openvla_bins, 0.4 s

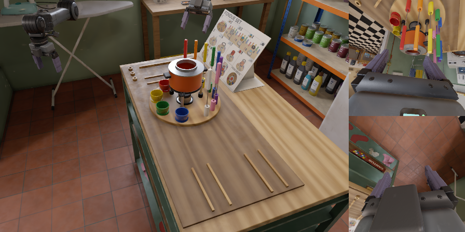R -597 -233 1200, 0 76 66, -95 -20 22, 94. L 87 -393 1121, -31 95 -1, 90 29 -34, 94. Base. Camera 735, 0 -76 -65

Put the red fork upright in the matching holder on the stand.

128 128 128 128 128 128 255 177 135 83 167 158 122 254 128 128 128
